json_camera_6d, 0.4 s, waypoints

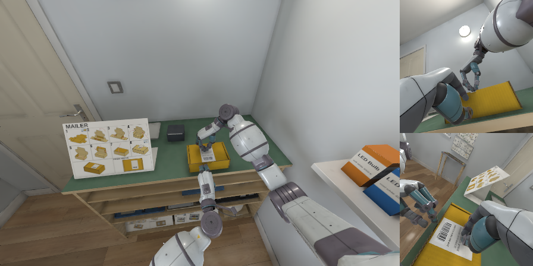R 34 90 783, 0 79 61, -100 4 -4, 0, tips 22 51 151, 30 65 153, 6 66 152. L 37 202 714, 2 -17 99, 29 94 16, 8, tips 21 -38 153, 23 -79 155, 9 -54 93. Base. Camera 1530, 0 -78 -62
{"right": {"position": [0.034, 0.090, 0.783], "rotation": [0.058, 0.609, -0.791, -0.998, 0.038, -0.044], "gripper": 0.000, "thumb": [0.022, 0.051, 0.151], "index": [0.030, 0.065, 0.153], "middle": [0.006, 0.066, 0.152]}, "left": {"position": [0.037, 0.202, 0.714], "rotation": [0.956, -0.287, -0.064, 0.294, 0.943, 0.157], "gripper": 0.008, "thumb": [0.021, -0.038, 0.153], "index": [0.023, -0.079, 0.155], "middle": [0.009, -0.054, 0.093]}, "base": [0.000, 0.000, 0.000]}

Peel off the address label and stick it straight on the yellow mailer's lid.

{"right": {"position": [0.033, 0.089, 0.788], "rotation": [0.056, 0.612, -0.789, -0.998, 0.037, -0.043], "gripper": 0.000, "thumb": [0.022, 0.049, 0.152], "index": [0.030, 0.067, 0.154], "middle": [0.006, 0.069, 0.154]}, "left": {"position": [0.037, 0.204, 0.715], "rotation": [0.956, -0.287, -0.064, 0.294, 0.943, 0.155], "gripper": 0.010, "thumb": [0.021, -0.036, 0.153], "index": [0.023, -0.080, 0.155], "middle": [0.009, -0.054, 0.093]}, "base": [0.000, 0.000, 0.000]}
